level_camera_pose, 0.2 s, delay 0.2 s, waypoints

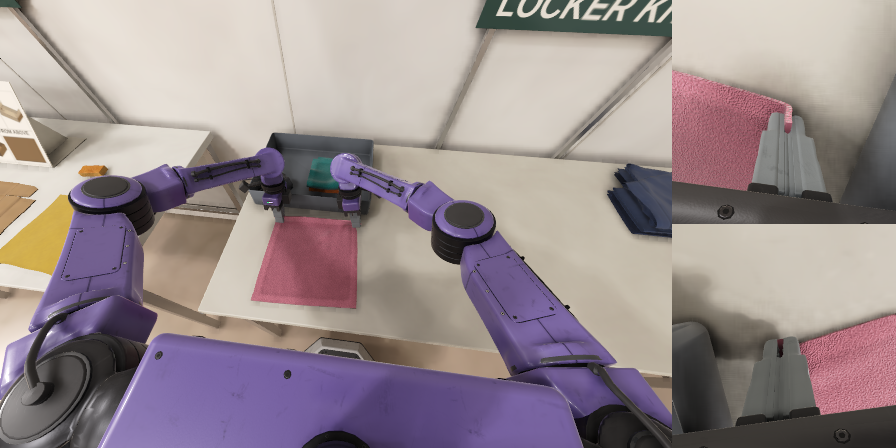R 68 640 417, 19 96 -23, -11 -21 -97, 3. L -190 640 437, -3 98 -21, 11 21 97, 3. Base. Head 7 57. Camera 1485, 0 84 54, 100 0 0
R517660354519596477489479403003 L452660359497598479511521597003 B500500500 E500500

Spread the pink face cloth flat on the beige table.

R517659355515598484488486402016 L453660361498598481512519597016 E496499
